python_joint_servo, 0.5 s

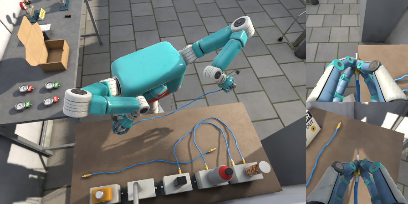R joints 142 62 -117 143 116 -103 -50, 267 -331 158, 2 -75 -66, -72 44 -53, 8, tips 0 -5 122, 6 0 123, 0 16 122, -16 0 122. L joints 144 76 -118 138 -86 106 97, 351 372 201, 28 70 -66, 82 18 54, 5, tips 0 3 121, 7 0 123, 0 -16 123, -16 0 123. Torso joints 362. Base. Camera 646 -306 1036, -44 23 -87, 47 88 0
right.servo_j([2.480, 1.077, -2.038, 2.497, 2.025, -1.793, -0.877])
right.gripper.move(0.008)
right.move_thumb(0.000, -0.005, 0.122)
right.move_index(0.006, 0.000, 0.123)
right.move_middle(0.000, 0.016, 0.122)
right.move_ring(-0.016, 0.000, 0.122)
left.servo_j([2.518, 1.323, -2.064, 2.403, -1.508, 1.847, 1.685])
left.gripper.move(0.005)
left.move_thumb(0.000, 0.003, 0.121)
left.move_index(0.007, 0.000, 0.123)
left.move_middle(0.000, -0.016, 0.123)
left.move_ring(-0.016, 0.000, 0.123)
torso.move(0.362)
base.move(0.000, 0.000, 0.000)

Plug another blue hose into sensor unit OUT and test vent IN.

right.servo_j([2.478, 1.080, -2.040, 2.498, 2.022, -1.793, -0.878])
right.gripper.move(0.000)
right.move_thumb(0.000, 0.005, 0.116)
right.move_index(-0.010, 0.000, 0.113)
right.move_middle(0.001, 0.001, 0.114)
right.move_ring(-0.001, 0.001, 0.114)
left.servo_j([2.514, 1.319, -2.064, 2.400, -1.509, 1.845, 1.685])
left.gripper.move(0.000)
left.move_thumb(0.000, -0.006, 0.116)
left.move_index(-0.010, 0.000, 0.113)
left.move_middle(0.001, 0.001, 0.114)
left.move_ring(-0.001, -0.001, 0.115)
base.move(0.000, 0.004, -0.099)
